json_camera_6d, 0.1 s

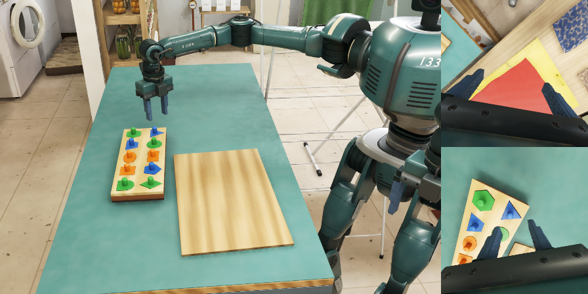R -204 -108 1389, 0 84 54, 73 -37 58, 50. L 360 133 757, 0 85 53, 69 39 -61, 110. Base. Camera 755, 0 -85 -53
{"right": {"position": [-0.204, -0.108, 1.389], "rotation": [-0.687, -0.393, 0.612, 0.727, -0.370, 0.578], "gripper": 0.050}, "left": {"position": [0.360, 0.133, 0.757], "rotation": [0.726, -0.366, 0.582, 0.688, 0.387, -0.614], "gripper": 0.110}, "base": [0.000, 0.000, 0.000]}

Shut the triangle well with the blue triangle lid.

{"right": {"position": [-0.171, -0.140, 1.369], "rotation": [-0.687, -0.392, 0.612, 0.727, -0.372, 0.577], "gripper": 0.050}, "left": {"position": [0.360, 0.133, 0.757], "rotation": [0.726, -0.366, 0.583, 0.688, 0.387, -0.614], "gripper": 0.110}, "base": [0.000, 0.000, 0.000]}
